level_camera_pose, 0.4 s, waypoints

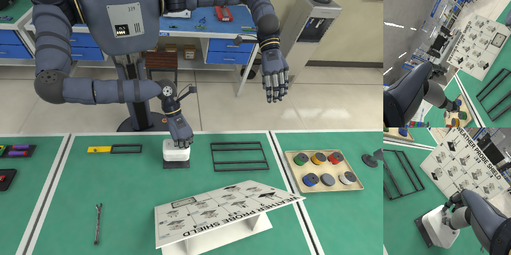R 16 609 376, 0 100 0, 56 0 -83, 5, tips 10 32 125, 21 60 126, 6 44 77, -9 40 68, -21 39 62. L 302 416 477, 27 90 -33, 15 30 94, 92, tips 15 6 124, 21 -101 125, 4 -100 126, -12 -101 122, -27 -97 106. Camera 763, 6 80 59, 100 -8 0
R504652344500600500556500417005t500500500i500500500m500500500r500500500l500500500 L575604369527590467515530594092t500500500i500500500m500500500r500500500l500500500

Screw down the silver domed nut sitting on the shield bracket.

R504652344500600500556500417000t502514498i500487497m500500499r500500499 L575604369527590467515530594091l499497499
